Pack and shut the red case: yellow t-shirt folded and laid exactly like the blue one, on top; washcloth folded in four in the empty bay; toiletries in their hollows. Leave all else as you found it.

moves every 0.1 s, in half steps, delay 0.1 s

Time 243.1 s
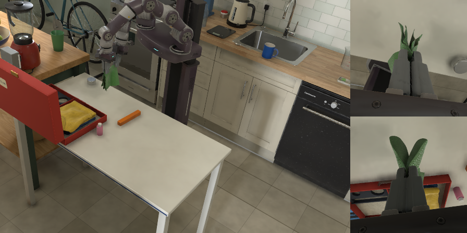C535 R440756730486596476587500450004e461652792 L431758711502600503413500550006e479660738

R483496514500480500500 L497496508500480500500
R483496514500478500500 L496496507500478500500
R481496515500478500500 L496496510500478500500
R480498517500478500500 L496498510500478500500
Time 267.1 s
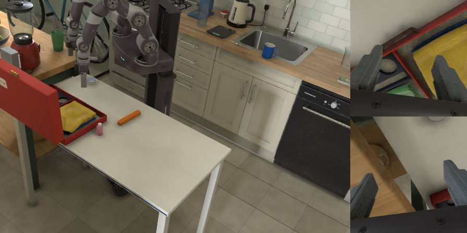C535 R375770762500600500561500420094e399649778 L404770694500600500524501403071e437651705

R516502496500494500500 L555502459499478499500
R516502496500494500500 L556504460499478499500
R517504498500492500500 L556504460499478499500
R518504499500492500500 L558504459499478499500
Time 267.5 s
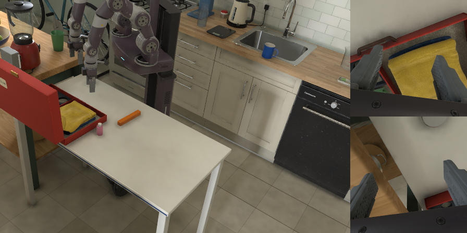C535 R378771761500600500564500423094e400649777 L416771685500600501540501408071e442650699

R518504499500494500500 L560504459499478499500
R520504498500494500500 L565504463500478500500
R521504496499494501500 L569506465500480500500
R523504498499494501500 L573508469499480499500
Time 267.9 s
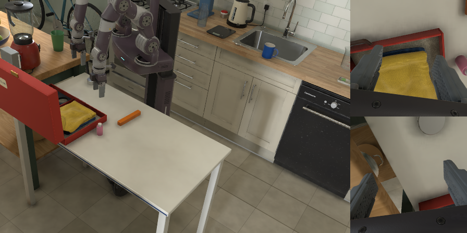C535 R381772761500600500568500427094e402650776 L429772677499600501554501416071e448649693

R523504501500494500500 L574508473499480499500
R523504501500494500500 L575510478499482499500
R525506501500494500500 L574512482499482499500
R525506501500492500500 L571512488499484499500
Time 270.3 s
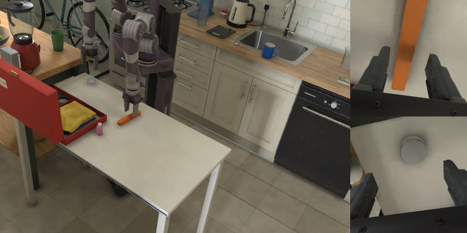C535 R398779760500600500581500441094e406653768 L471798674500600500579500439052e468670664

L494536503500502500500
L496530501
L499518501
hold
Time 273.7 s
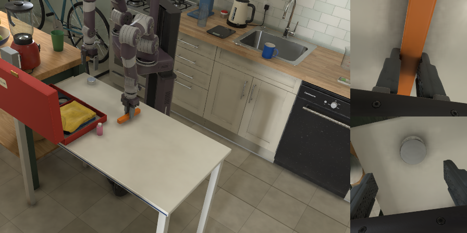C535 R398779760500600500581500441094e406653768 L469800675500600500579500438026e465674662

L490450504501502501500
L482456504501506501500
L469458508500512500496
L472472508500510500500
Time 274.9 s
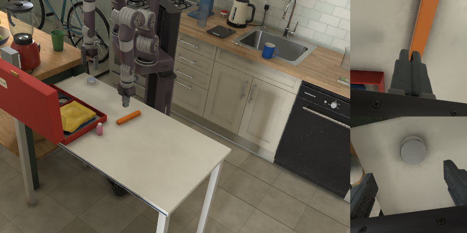C535 R398779760500600500581500441094e406653768 L464786675500600500575500433004e462659673

L510506502500498500524
L514510503500496500500
L517514503500496500516
L518514502500496500500
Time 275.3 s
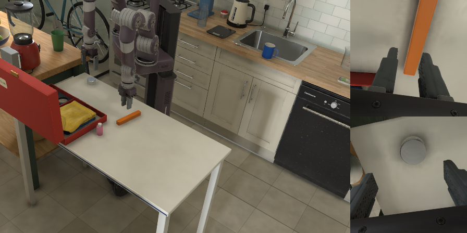C535 R398779760500600500581500441094e406653768 L465788675500600500575500434032e463661672

L518514499499494501512
L517512500
L516512502500496500500
L511508503
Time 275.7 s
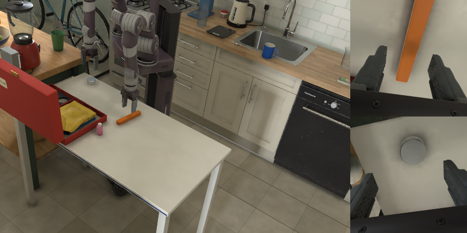C535 R398779760500600500581500441094e406653768 L469791675500600500578500437060e466664668

hold
L501498501
hold
L501498501500500500494
L500510500499502499500
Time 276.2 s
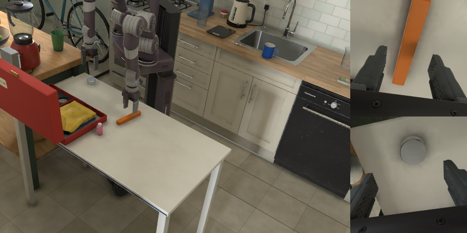C535 R398779760500600500581500441094e406653768 L470792675500600500578500438060e468666667

L497526497497506500494
L496540496499508501500
L497546497500508500497
L500546500
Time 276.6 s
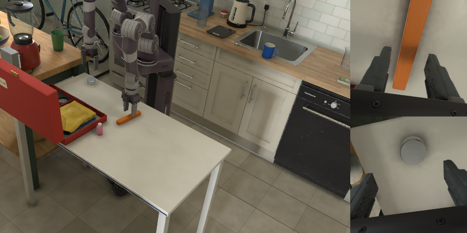C535 R398779760500600500581500441094e406653768 L470798674500600500576500435049e466671664

L500542500
L501530501499502501500
L500512503
hold
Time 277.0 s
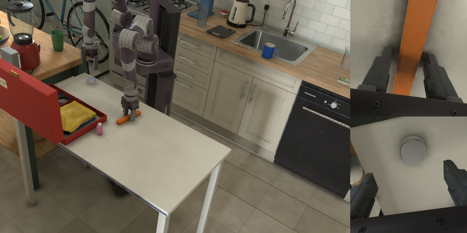C535 R398779760500600500581500441094e406653768 L470807674500600500574500433046e465681660

hold
L501498501500500500460
L501498501500500500460
L501498501500500500460
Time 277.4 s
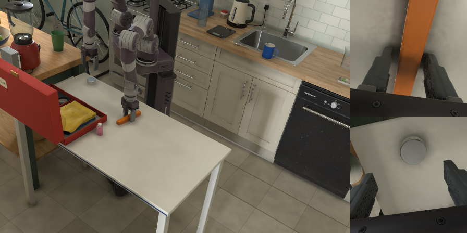C535 R398779760500600500581500441094e406653768 L469807674500600500574500433045e465681660

L500498503500500500475
hold
hold
L501496501
L501486501
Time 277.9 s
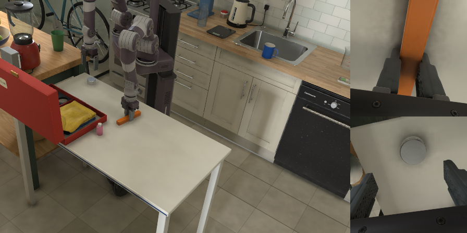C535 R398779760500600500581500441094e406653768 L469807674500600500574500433025e465681660

L500476503
L500468503
L499464501
L496462504500502500500
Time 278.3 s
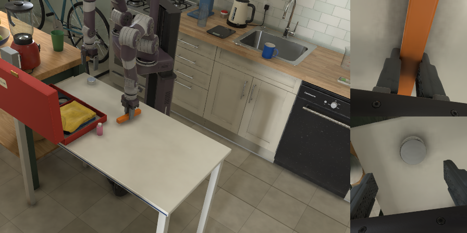C535 R398779760500600500581500441094e406653768 L469803674500600500574500433025e465677661

L494464506
L494468503500504500500
L494472503500506500500
hold
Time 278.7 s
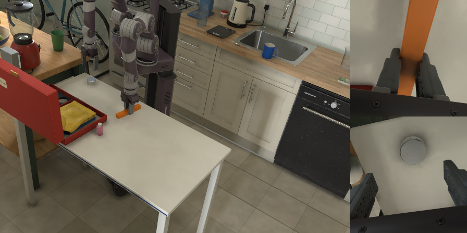C535 R398779760500600500581500441094e406653768 L468796674500600499573500431025e465669666

L499494501
hold
hold
L481486507500506500500
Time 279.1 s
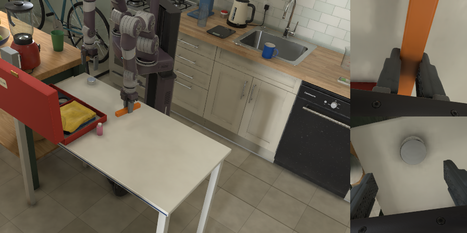C535 R398779760500600500581500441094e406653768 L468794675500600500572500430025e465667667

L463472513500514500500
L452466516501518499500
L449466516500520500500
L446466516501520501500
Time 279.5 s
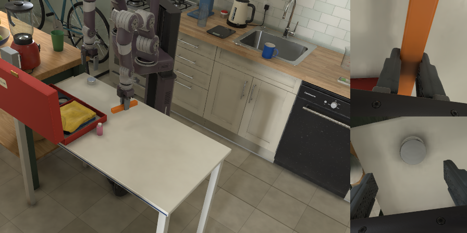C535 R398779760500600500581500441094e406653768 L461789676501600500566499425025e459662673

L443468516501522501500
L440472516501524501500
L436478517500526500500
Re501500501 L433484517500528500500e456488526
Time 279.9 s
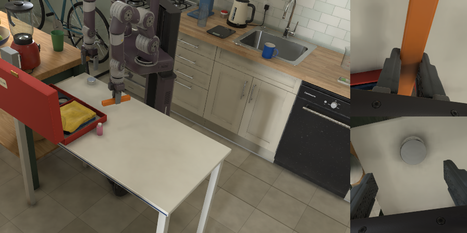C535 R398779760500600500581500441094e406653768 L449783679501600500553500415025e452656683

L432490518500530500500
L427492517500532500500
L425494517500534500500
L423494518499536501500
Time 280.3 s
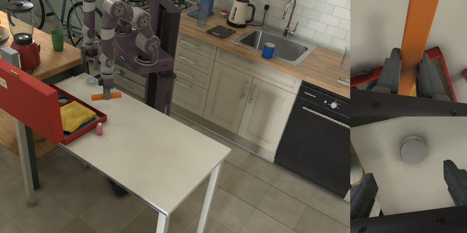C535 R398779760500600500581500441094e406653768 L435781683501600501534500406025e442654689

L422496519499538501500
L420496518500538500500
L420496518501538501500
L422498519501538501500
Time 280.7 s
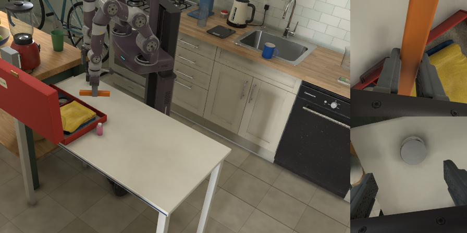C535 R398779760500600500581500441094e406653769 L418780686501600500507500400025e435656695

L423498518501536501500
L425498517500536503500
L426498515499534501500
L429498515500530500500
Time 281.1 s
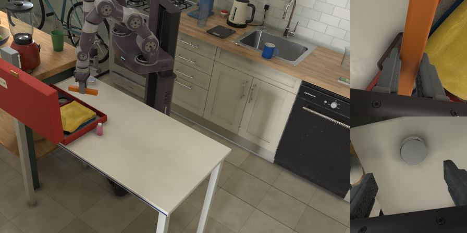C535 R398779760500600500581500441094e406653769 L402780690501600500480500402025e429659700

L430500514501528501500
L435504513500528503500
L436508511500526503500
L442510511499524501500
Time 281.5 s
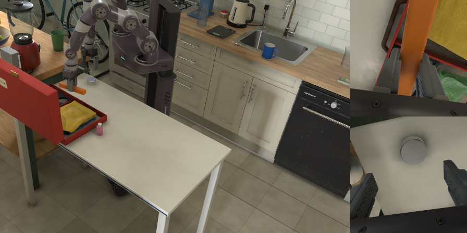C535 R398779760500600500581500441094e406653769 L386781693501600500459501409025e423664703

L443512510500522500500
L446512510500520500500
L453510509500516503500
L473506506500510503500
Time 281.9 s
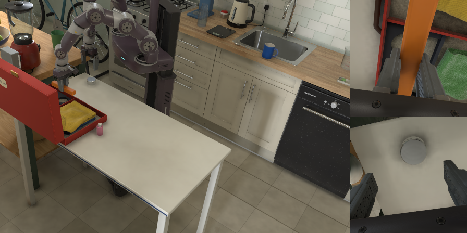C535 R398779760500600500581500441094e406653769 L374784695502600500445501417025e417672705

hold
hold
hold
hold
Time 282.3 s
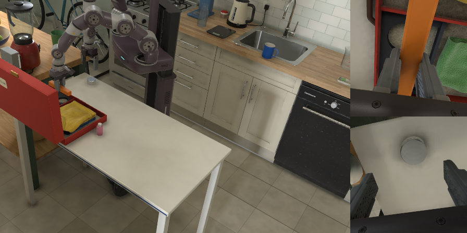C535 R398779760500600500581500441094e406653769 L370785696500600500441500419025e415675706

hold
L501498499
hold
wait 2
L483502500
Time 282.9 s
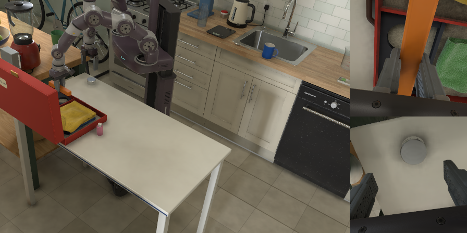C535 R398779760500600500581500441094e406653769 L370785696501600500441500419025e415675705

L462508498
L452514499
L452520499500498503500
L459528500
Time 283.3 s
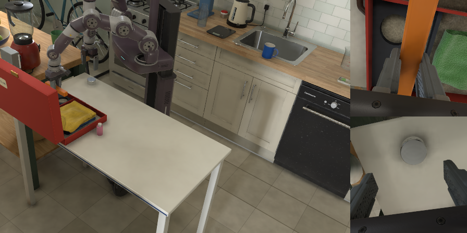C535 R398779760500600500581500441094e406653769 L364787695501600500441501419025e412681705

L467532501
L473536501
L480536500
L492522500
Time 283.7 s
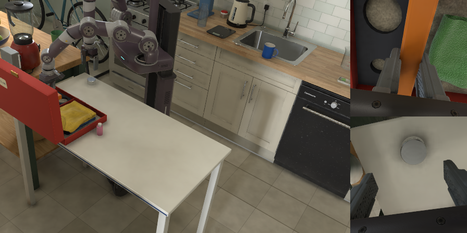C535 R398779760500600500581500441094e406653769 L356794695500600500442500419025e408692705

L499506501
hold
hold
hold
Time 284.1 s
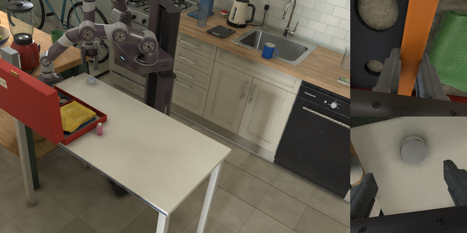C535 R398779760500600500581500441094e406653769 L354797695500600500442500419025e408696705

hold
L503500500
L501504501
L501508501
L500508500
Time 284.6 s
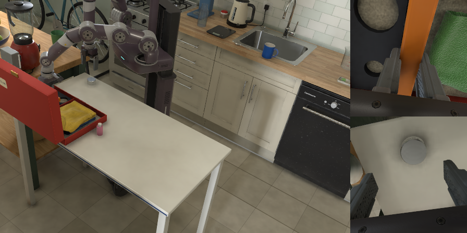C535 R398779760500600500581500441094e406653769 L354798695500600500442500419025e408696705

L500508500
L501508501
L501510501
L501510501
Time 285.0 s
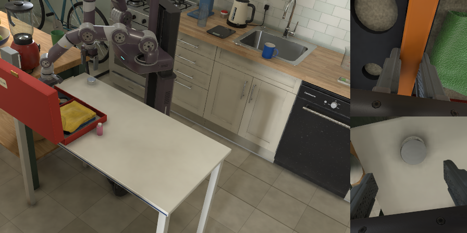C535 R398779760500600500581500441094e406653769 L354800695500600500442500419025e407698705

L503510500
L503510500
L501510499
L500508500
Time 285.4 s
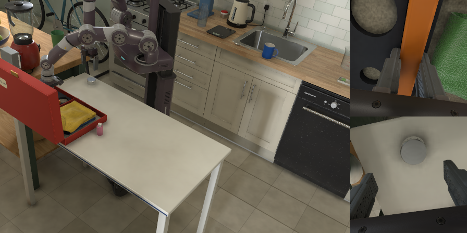C535 R398779760500600500581500441094e406653769 L354803695500600500442500419025e407701705

L503498500500500500500
hold
hold
L501498501
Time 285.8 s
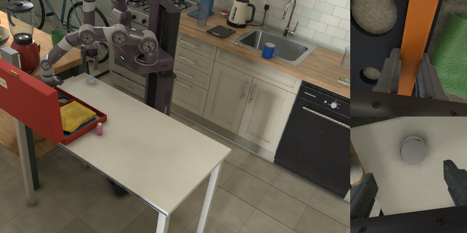C535 R397779760500600500581500441094e406653769 L354803695500600500442500419025e407701705

hold
hold
L501498501500500500510
L501496501500500500507
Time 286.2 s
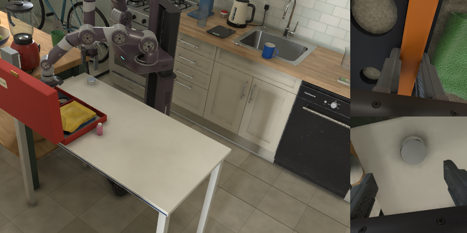C535 R398779760500600500581500441094e406653769 L354803695500600500442500419027e407701706

hold
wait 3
L501498499
hold
hold
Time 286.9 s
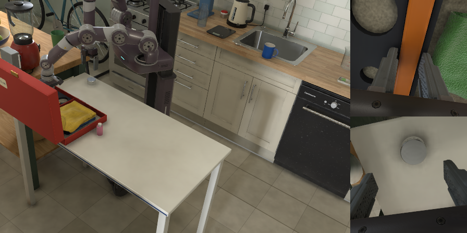C535 R398779760500600500581500441094e406653769 L354802695500600500442500419032e407701706

hold
L504474502500500500503
L506450500500500500507
L507438499
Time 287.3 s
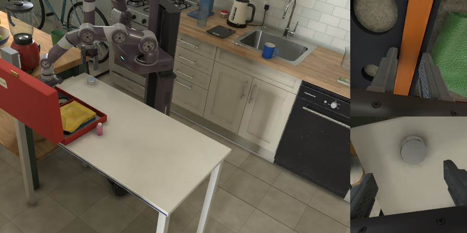C535 R398779760500600500581500441094e406653769 L354799695500600500442500419039e407699706

L514440495500500500506
L526442484
L537448475499500499505
L545456469
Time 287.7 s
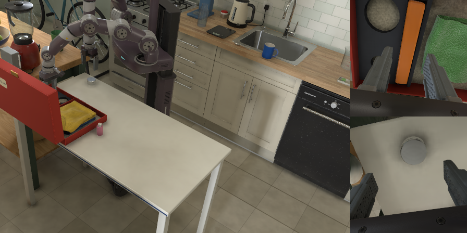C535 R398779760500600500581500441094e406653769 L358787693500600500442500419050e410687705

L545466469
L530480479
L513492493
hold
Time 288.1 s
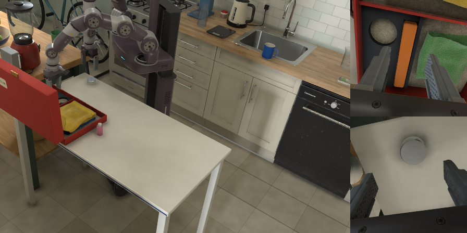C535 R398779760500600500581500441094e406653769 L365781688500600500442499419050e415677702

hold
L526494484500500500503
L552490464500502500504
L566488453
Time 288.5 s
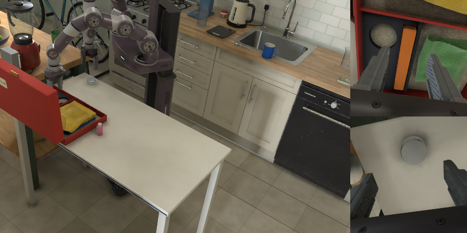C535 R397779760500600500581500441094e406653769 L368781685500600499442500419054e416676701

L572490451
L576492447
L579492444501500499504
L583494440
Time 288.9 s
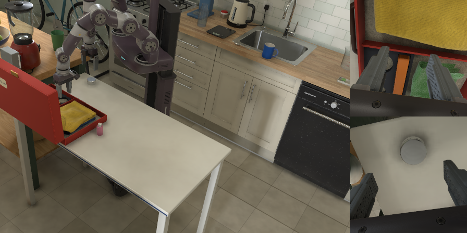C535 R398779760500600500581500441094e406653769 L383779674500600500441500419058e423668694

L586496440
L589496437499502499500
L589496437
L589498437
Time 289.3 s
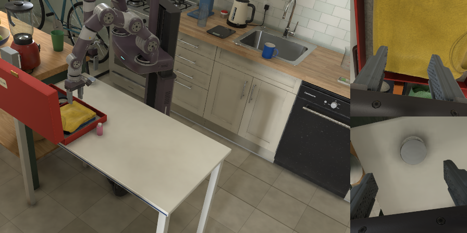C535 R398779760500600500581500441094e406653769 L401778661500600501440501420058e432663685

L588500438
L585500441
L582502441
L578506445
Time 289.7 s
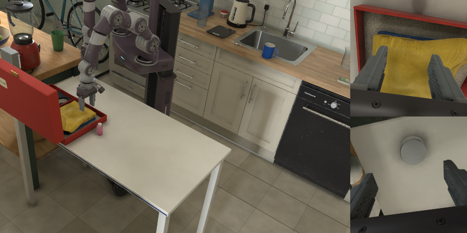C535 R398779760500600500581500441094e406653769 L419778648500600501440501420058e442661676

L573510449
L566512453
L558510459
L536504474
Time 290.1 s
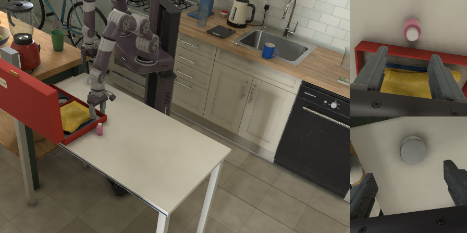C535 R398779760500600500581500441094e406653769 L433781638500600501440501420058e451662668

L514500492
hold
hold
hold
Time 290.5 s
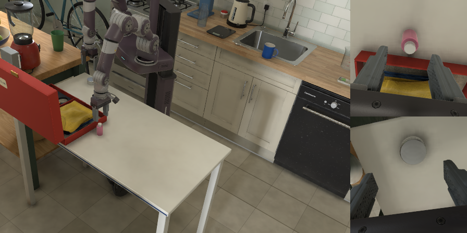C535 R398779760500600500581500441094e406653769 L436781636500600501440501420058e454663666

hold
hold
L500496503
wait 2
L500498503
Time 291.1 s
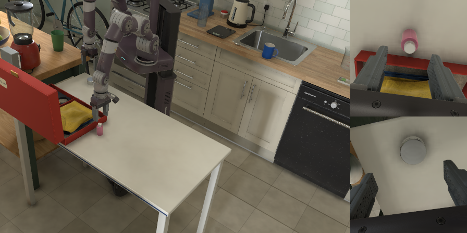C535 R398779760500600500581500441094e406653769 L436781636500600501440501420058e454663666

hold
L499508501
L499524501
L499540501499498499496
L499550501
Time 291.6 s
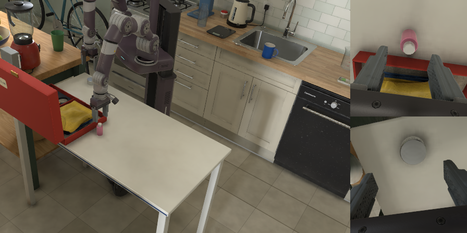C535 R398779760500600500581500441094e406653769 L436784635500600501440501420058e453665665

L499552501499500501495
L500552503
L501550501499500501495
L501546501
